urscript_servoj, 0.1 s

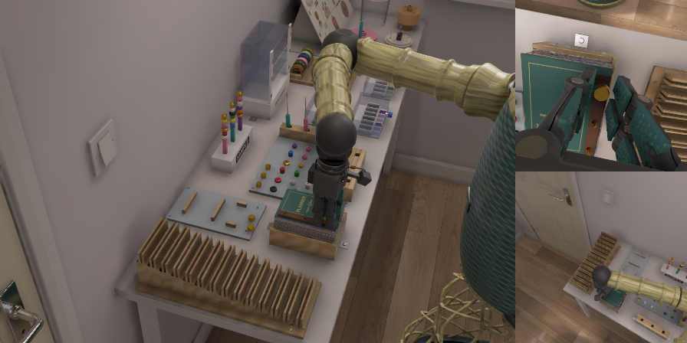R joints 85 29 98 129 -89 -97 -68, 497 33 123, -1 0 -100, 22 98 0, 24. Torso joints 559. Base. Camera 425 1062 1091, 17 -75 -64, -97 -23 1
servoj([1.4920, 0.5076, 1.7136, 2.2501, -1.5536, -1.6927, -1.1853])
rq_move(201)
set_torso([0.559])
set_base([0.000, 0.000, 0.0000])

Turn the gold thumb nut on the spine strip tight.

servoj([1.4858, 0.5108, 1.7141, 2.2518, -1.5573, -1.6877, -1.6322])
set_torso([0.561])
set_base([0.000, 0.000, -0.0002])
